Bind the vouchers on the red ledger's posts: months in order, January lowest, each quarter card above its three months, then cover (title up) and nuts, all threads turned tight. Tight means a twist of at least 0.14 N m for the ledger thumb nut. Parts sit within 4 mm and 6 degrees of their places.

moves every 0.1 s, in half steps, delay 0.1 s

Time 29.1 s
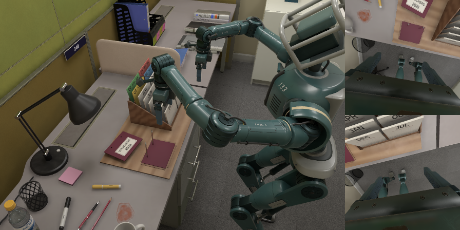C542 R533705552500600500530500595110e597659590 L488681455499600500530501595110e530644394

hold
R500496500 L500496500
R500484500e500484500 L500484500e500484500
R500470500e500468500 L500468500e500468500
R500456500e500458500 L500456500e500458500
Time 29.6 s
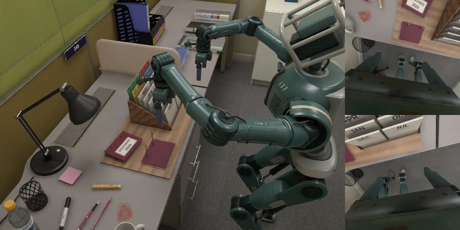C542 R533702552501600500530500595110e597657589 L488679455499600500530501595110e530643394

R500448500e500454500 L500448500e501454502
R500448500e500454500 L500448500e501454502
R500456500e500456500 L500456500e500456500
R500458500e500456500 L500458500e500456500
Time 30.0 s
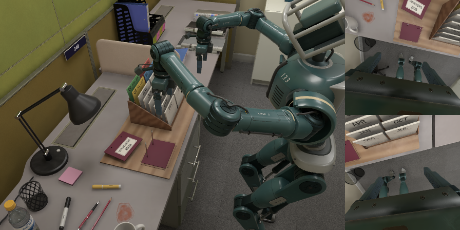C542 R533691552501600500530500595110e597648589 L488668455499600500530501595110e530633395

R500458500e500458500 L500458500e500458500
R500456500e500458500 L500458500e500458500
R500458500e500458500 L500460500e500458500
R500462500e500458500 L500462500e500460500
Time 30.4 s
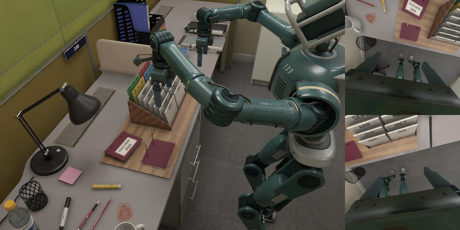C542 R533682553501600500530500595110e597639589 L488659455499600500530501595110e530624395

R500466500e500462500 L500466500e499462498
R500476500e501470502 L500476500e498468496
hold
hold
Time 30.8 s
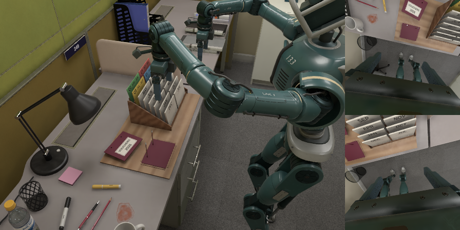C542 R533676552500600500530500595110e597630589 L488652455499600500530501595110e530616394

hold
R500498500
hold
B500499501
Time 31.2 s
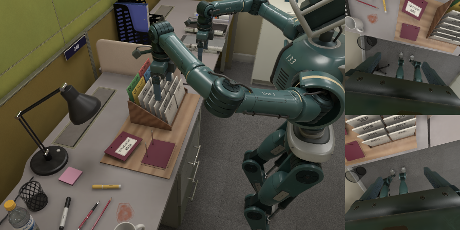C542 R533676552500600500530500595110e597630590 L488653455499600500530501595110e529616394

B502496507
B505491517
B508485529
B510479539
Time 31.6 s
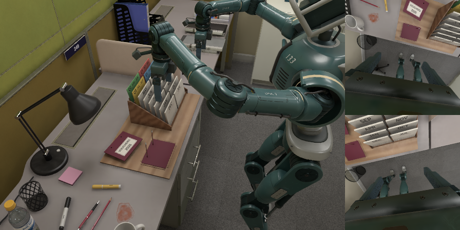C542 R529676552500600500527500596110e594630591 L488653453499600500527501596110e531616394

B513474547
B516470555
B517468560
B518466564
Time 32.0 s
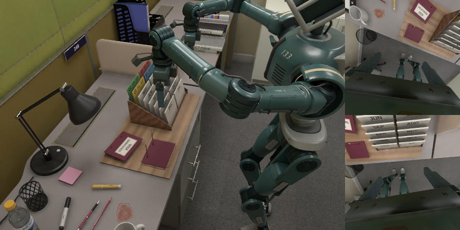C542 R515676549500600500512500599110e575630596 L489652445499600499513501599110e539616393

B519466566
B519466565
B518467562
B517468559
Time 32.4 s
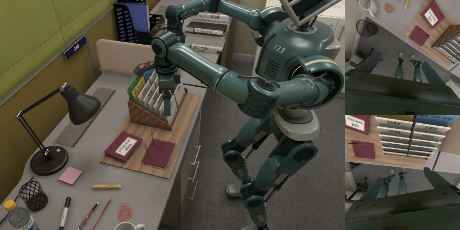C542 R497676541501600500493500600110e547630599 L492653434499600499493501600110e551616393

B515472553
B513476546
B510481537
B507486527
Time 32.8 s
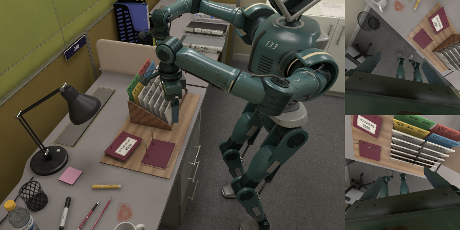C542 R484676533501600500477500597110e523630598 L495653427499600499478501598110e561616395

B504491516
hold
hold
hold
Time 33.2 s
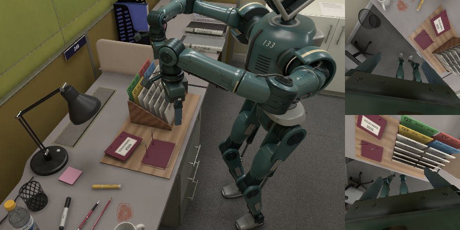C542 R481676531501600500474500596110e515630596 L496653425499600499474501597110e564616396

hold
hold
hold
E488504
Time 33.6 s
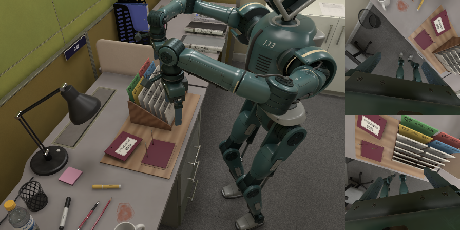C542 R481676530500600500474500596110e515630596 L496653425499600499474501597110e564616396

E463512
E435521
E420526
E428523
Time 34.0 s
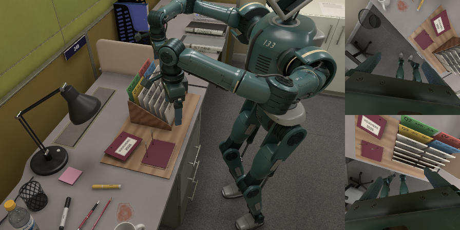C542 R481676530500600500474500596110e515630596 L496653425499600499474501597110e564615396

hold
hold
hold
hold
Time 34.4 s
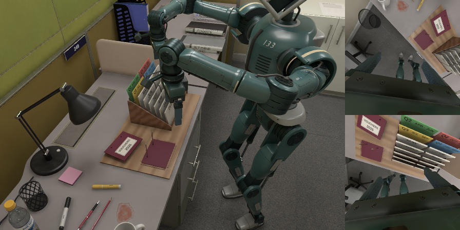C542 R481676530500600500474500596110e515630596 L496653425499600499474501597110e564615396

hold
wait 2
R500500500500500500460 L495510505502500501460
R500500500500500500460 L488522511
R500500500500500500460 L478542522507500502500
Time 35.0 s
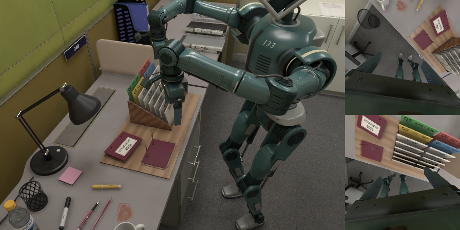C542 R481676530500600500474500596106e515630596 L495654425499600500474500597102e564616396

R500500500500500500460 L471560532510500506500
R500500500500500500460 L462574540512502507500
R500500500500500500460 L459582543514502507500
R500500500500500500460 L457584543514500507500
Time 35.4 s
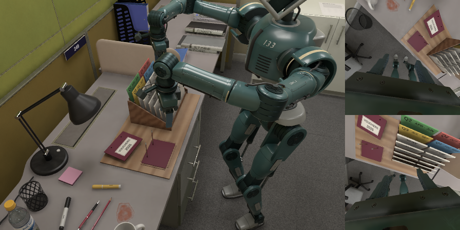C542 R481676530500600500474500596070e515630596 L488667433495600508475491597070e560622397

R500500500500500500460 L457582543514500507500
R500500500500500500460 L457584543514502509500
R500500500500500500466 L459582543514502509500
L459582543513500509500
